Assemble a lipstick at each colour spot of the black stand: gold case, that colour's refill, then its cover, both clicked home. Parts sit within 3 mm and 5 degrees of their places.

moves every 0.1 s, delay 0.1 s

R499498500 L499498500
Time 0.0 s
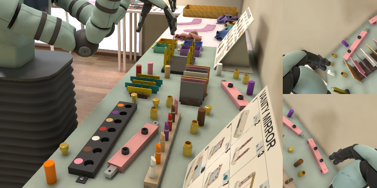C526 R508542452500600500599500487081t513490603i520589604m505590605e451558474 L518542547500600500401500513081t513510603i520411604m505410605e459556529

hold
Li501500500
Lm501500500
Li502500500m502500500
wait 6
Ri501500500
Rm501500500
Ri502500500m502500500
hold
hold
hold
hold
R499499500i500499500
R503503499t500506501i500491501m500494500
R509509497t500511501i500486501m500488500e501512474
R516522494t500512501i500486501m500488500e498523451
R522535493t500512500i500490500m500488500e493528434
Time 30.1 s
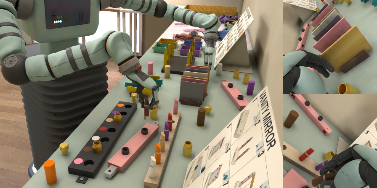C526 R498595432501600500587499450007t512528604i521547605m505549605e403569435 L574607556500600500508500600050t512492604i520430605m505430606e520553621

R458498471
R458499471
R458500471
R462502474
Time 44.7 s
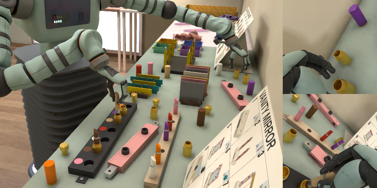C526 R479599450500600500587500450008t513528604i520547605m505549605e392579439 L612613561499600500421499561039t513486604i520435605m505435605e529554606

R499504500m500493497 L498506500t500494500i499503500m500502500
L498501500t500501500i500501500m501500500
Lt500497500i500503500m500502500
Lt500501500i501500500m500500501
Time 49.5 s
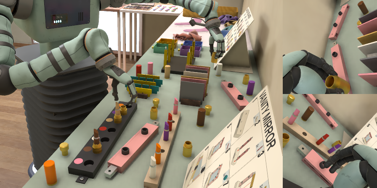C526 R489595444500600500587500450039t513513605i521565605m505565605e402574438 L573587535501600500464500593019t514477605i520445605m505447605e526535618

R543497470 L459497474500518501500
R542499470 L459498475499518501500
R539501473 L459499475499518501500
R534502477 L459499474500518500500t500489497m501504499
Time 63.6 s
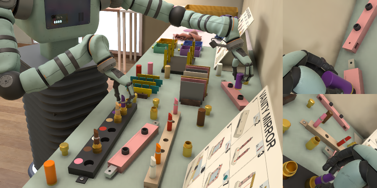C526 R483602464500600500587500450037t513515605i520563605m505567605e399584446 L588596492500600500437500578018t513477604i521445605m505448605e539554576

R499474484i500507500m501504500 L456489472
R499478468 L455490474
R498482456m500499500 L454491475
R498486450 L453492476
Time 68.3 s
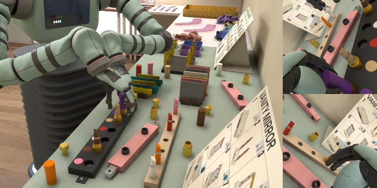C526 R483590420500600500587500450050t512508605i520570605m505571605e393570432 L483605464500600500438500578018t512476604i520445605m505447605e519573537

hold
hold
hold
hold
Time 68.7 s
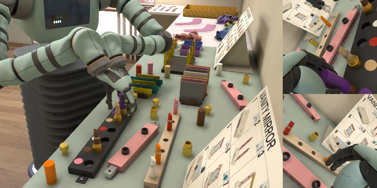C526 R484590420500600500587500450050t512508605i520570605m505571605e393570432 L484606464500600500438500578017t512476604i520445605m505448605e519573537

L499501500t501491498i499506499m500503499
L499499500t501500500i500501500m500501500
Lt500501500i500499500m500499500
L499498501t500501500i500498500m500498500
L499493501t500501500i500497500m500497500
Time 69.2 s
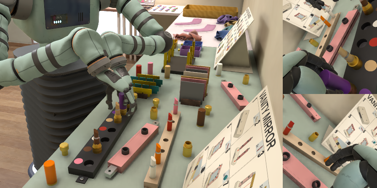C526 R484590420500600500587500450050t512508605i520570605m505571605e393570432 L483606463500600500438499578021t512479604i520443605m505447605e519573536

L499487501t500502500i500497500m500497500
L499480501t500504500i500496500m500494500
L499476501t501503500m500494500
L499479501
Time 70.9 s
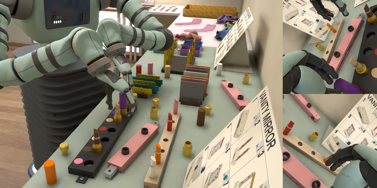C526 R484590420500600500587500450050t512508605i520570605m505571605e393570432 L483595463500600500438500578013t513475605i520449606m505449606e519570533

L499500502i500502500m500501500
L499501502t500494499i499503499m500503499
L500502501t500498500i500501500m500501500
L500504501t500499500
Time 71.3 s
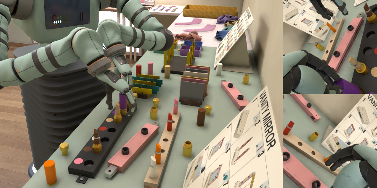C526 R484590420500600500587500450050t512508605i520570605m505571605e393570432 L483596464500600500438500578004t513469604i520453605m505453605e519571534

L499507501
L500510501
L500511501t500499500m500499500
L500511502i500499500
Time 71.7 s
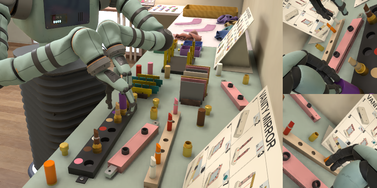C526 R483590420500600500587500450050t512508605i520570605m505571605e393570432 L483596463500600499438501578004t513469605i520453605m505453605e519571534

hold
L500511501t499499500
hold
L500509501t499503500i500497500m500496500
L502499502t500510500i500490500m500489500e503496500
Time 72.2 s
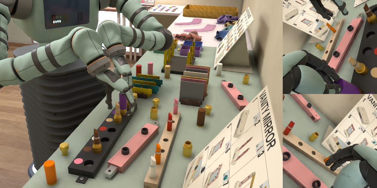C526 R483590420500600500587500450050t512508605i520570605m505571605e393570432 L483596463499600500438500578004t513469604i520452605m505452605e519571534

L507489503t500518500i499486500m500482500
L521485508t500520500i499479499m500482500
R499496503 L534488514t500516500i500484500m500486500
R502495508 L542493518500499499500t500509500i501491500m500493500
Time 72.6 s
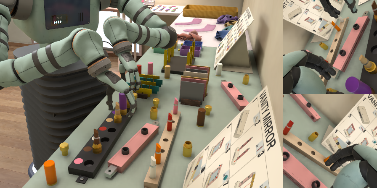C526 R484590420500600500587500450050t512508605i520570605m505571605e393570432 L492592466499600500438499578044t512488604i519432605m505432605e525567539

R506495513 L546496520
R513499523 L548498521500499500500t500501500
R520505533 L548499521
R523510539 L548499522500498500500
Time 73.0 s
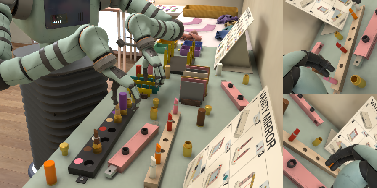C526 R489590430500600500587500450050t512508605i520570605m505571605e399571435 L513592475499600500437499577050t512492605i520430605m505430605e534563558

R523512541 L547499522
R522514541 L546500523
R522515540 L545501524500499499500
R522516539 L545501524500498499500
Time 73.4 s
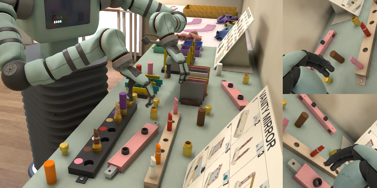C526 R500597448500600500587500450050t512508605i520570605m505571605e410575443 L534592486500600500435500576050t512492605i520430605m505430605e537557576

R521516538 L544501524500498500500
R519515534e521496512 L544501525500498500500
R515514527e517492507 L543501526
R509511517e511497507 L543501527500498499500
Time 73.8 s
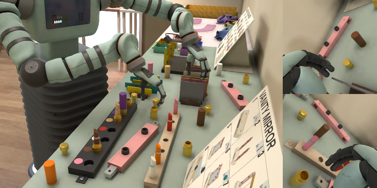C526 R509605462500600500587500450050t512508605i520570605m505571605e419575450 L554593497499600500433499575050t512492605i520430605m505430605e537551589

R504507510 L543501527
R500503505 L542501527500498500500
L542501528
L541503529500498499500
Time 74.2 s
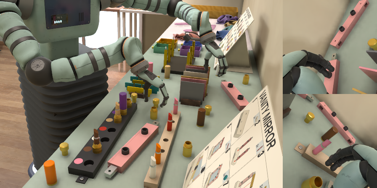C526 R510607465500600500587500450050t512508605i520570605m505571605e420575451 L574595509499600500432499573050t512492605i520430605m505430605e536546598

L541503530
L540503531
L540504531500499499500
L540504531501498499500
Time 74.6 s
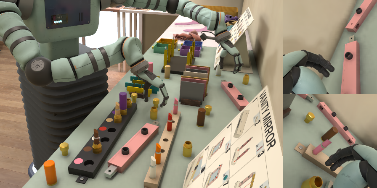C526 R510607465500600500587500450050t512508605i520570605m505571605e420575451 L592597523499600499430500572050t512492605i520430605m505430605e535544601

L539505532501498500500
L537507532
L536508532500499499500
L532510530
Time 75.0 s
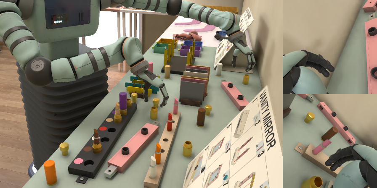C526 R510607465500600500587500450050t512508605i520570605m505571605e420575451 L610601538499600499429500570050t512492605i520430605m505430605e536547598

L526513526
L516512516
L506509507
L500504503
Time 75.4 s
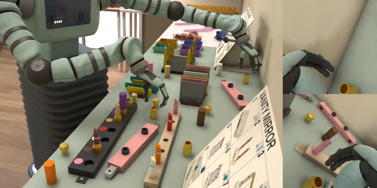C526 R510607465500600500587500450050t512508605i520570605m505571605e420575451 L618606546499600499429500570050t512492605i520430605m505430605e536551592

L498500500
hold
hold
hold
hold
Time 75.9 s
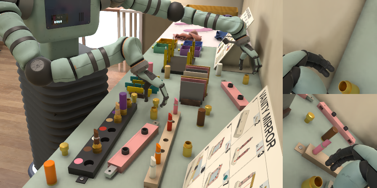C526 R510607465500600500587500450050t512508605i520570605m505571605e420575451 L618607546500600500429500570050t512492605i520430605m505430605e536552592

R499499499
L497497499
R498498500
R498498500
hold
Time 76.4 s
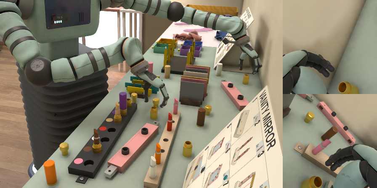C526 R510607465500600500587500450050t512508605i520570605m505571605e420575451 L618607546500600500429500570050t512492605i520430605m505430605e536552592

hold
R498505500t500504500i500495500m500495500
R498511500
R498515500t500504500i500495500m500495500
R498516500t500504500i500495500m500495500
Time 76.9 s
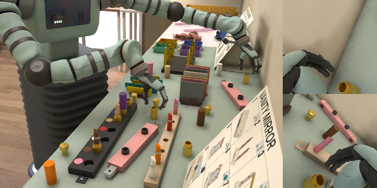C526 R510611465500600500587500450043t513511605i520566605m505567605e419577452 L618607545500600500429500570050t512492605i520430605m505430605e536552592

R498512500t500504500i500495500m500495500
R499507501t500504500i500495500m500495500
Rt500505500i500495500m500495500
R498499500t500505500i500495500m500495500
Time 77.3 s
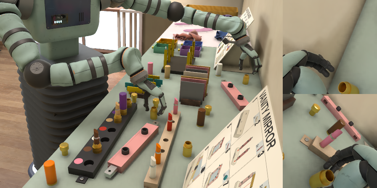C526 R510616465500600500587500450033t513515605i520560605m505561605e418578453 L618607545500600500429500570050t512492605i520430605m505430605e536552592

Rt500505500i500495500m500495500
Rt500506500i500495500m500495500
Rt500506500i500495500m500495500
Rt500501500i500495500m500495500
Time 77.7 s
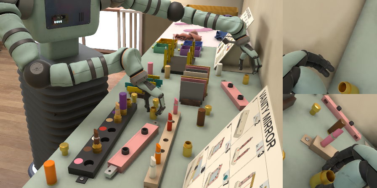C526 R510616465500600500587500450022t513521605i520555605m505555605e418578453 L618607545500600500429500570050t512492605i520430605m505430605e536552592

Rt500504499i499499500m500499500
Rt501509498i499498499m500498499
Rt501514496i499496498m500497498
Rm500495497
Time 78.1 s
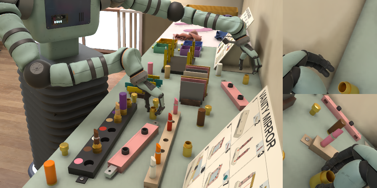C526 R510616465500600500587500450020t513522605i520554606m505554606e418578453 L618607546500600500429500570050t512492605i520430605m505430605e536552592

Rt501512497i499493498m500493498
hold
R499497500
R499490498
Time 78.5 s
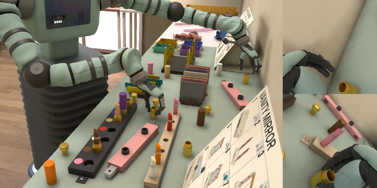C526 R510616465500600500587500450019t513523605i520554605m506554606e418578452 L618607545500600500429500570050t512492605i520430605m505430605e536552592

R497482493
R490479478
R483479463e485489476
R474484457
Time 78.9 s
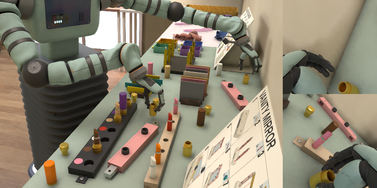C526 R507609458500600500587500450019t513523605i520554605m506554606e414575446 L618607546500600500429500570050t512492605i520430605m505430605e536552592

R466490459 L498497500
R459495465
R455498472
R454501481
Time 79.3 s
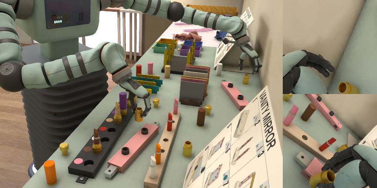C526 R492606441501600500587499450019t513523605i520554605m506554606e396575436 L618607545500600500429500570050t512492605i520430605m505430605e536552592

R457504490
R469505496
R481505499
R491503500
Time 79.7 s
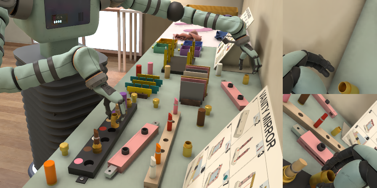C526 R476608436501600500587499450019t513523605i520554605m506554606e383576434 L618607546500600500429500570050t512492605i520430605m505430605e536552592

R497500500500500501500
hold
hold
R500500501498500500500 L498504501t500495500i500506500m500505500
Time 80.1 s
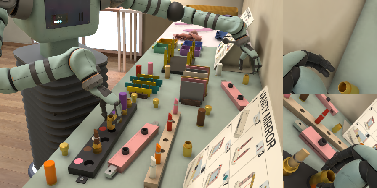C526 R475608436500600500587500450019t513523605i520554605m506554606e382576434 L618607546500600500429500570050t512492605i520430605m505430605e536552592

R500501501496500500500 L498511501
R500503501 L499515500t500495500m500505500
R500505501 L499516500t500496500i500505500m500505500
R499505500 L498512500t500496500i500505500m500505500
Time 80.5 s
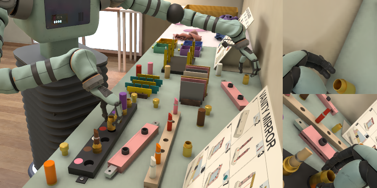C526 R476610436500600496587499450019t513523605i520554605m506554606e383577435 L618613546500600500429500570040t513487605i520435605m505435605e536555589

R498505500 L498506500t500496500m500505500
R498505500 L498501501t500496500i500504500m500505500
R499505501 Lt500496500i500504500m500505500
R499505501m499493497 Lt500495500i500504500m500505500
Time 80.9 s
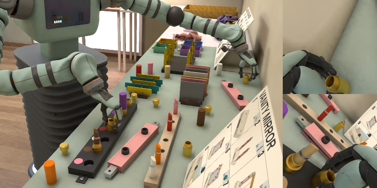C526 R476613436499600497587499450019t513523605i520554605m506554606e382578436 L618616546500600500429500570030t513483605i520441605m505441605e536556588

R499505500 Lt500495500i500504500m500505500
Lt500495500i500504500m500505500
Lt500495500i500504500m500505500
Lt500499500i499500500m500501500
